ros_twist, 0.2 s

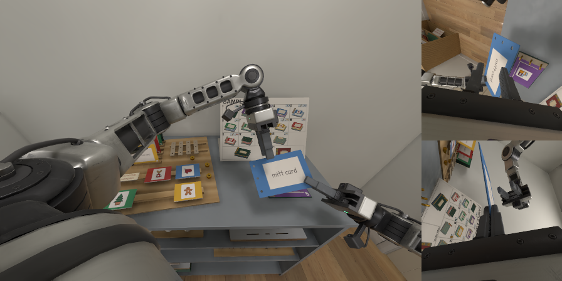R 481 -14 165, -11 97 21, -58 -24 78, 1. L 443 110 233, -22 -51 -83, 73 48 -49, 30. Base. Camera 108 54 503, 63 49 -60, 62 -79 0

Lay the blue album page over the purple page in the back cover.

right_twist: {linear: {x: 0.158, y: -0.064, z: -0.106}, angular: {x: -0.47, y: 0.66, z: -0.29}}
right_gripper: {position: 0.000}
left_twist: {linear: {x: 0.071, y: -0.115, z: -0.137}, angular: {x: 0.91, y: -0.36, z: -0.01}}
left_gripper: {position: 0.070}
cmd_vel: {linear: {x: 0.000, y: 0.000}, angular: {z: 0.00}}
